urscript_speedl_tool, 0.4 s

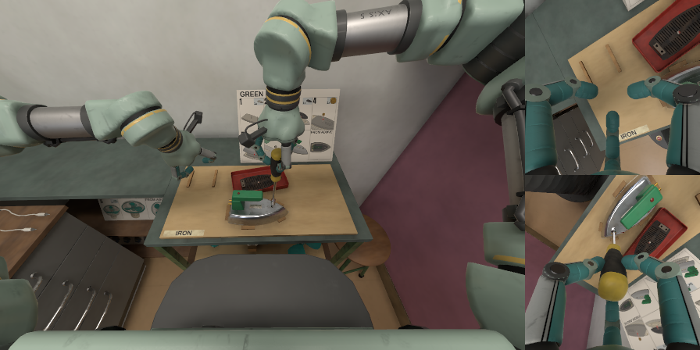R 37 298 310, 1 100 2, -24 -1 97, 25, tips 0 -19 145, 19 10 145, -19 10 146. L -198 365 381, 2 88 48, 100 -3 1, 40, tips 0 28 132, 24 -14 133, -24 -14 133. Base. Camera 561, 0 75 67, 100 0 0

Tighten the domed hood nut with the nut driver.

speedl(in_tool([0.003, -0.002, 0.011, 0.00, 0.00, 0.00]), a=5) # right
rq_move(237) # right
set_thumb([0.000, 0.002, 0.000]) # right
set_index([0.000, 0.000, 0.000]) # right
set_middle([0.002, -0.002, -0.003]) # right
speedl(in_tool([0.000, 0.000, 0.000, 0.00, 0.00, 0.00]), a=5) # left
rq_move(184) # left
set_thumb([0.000, 0.000, 0.000]) # left
set_index([0.000, 0.000, 0.000]) # left
set_middle([0.000, 0.000, 0.000]) # left
set_base([0.000, 0.000, 0.000])
